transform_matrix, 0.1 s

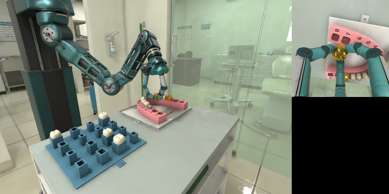R 536 156 117, 7 -2 -100, -89 44 -7, 27, tips 0 -22 151, 19 11 152, -19 11 152. Base. Camera 875 -359 321, -58 75 -32, 79 61 -2
matrix: -0.444 -0.894 0.066 0.536 -0.896 0.443 -0.025 0.156 -0.007 -0.070 -0.998 0.117; gripper: 0.027; thumb: 0.000 -0.022 0.151; index: 0.019 0.011 0.152; middle: -0.019 0.011 0.152
base: 0.000 0.000 0.000

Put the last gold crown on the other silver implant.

matrix: -0.306 -0.950 0.060 0.502 -0.952 0.305 -0.024 0.163 0.004 -0.065 -0.998 0.106; gripper: 0.013; thumb: 0.000 -0.009 0.145; index: -0.001 0.000 0.141; middle: -0.001 0.001 0.142
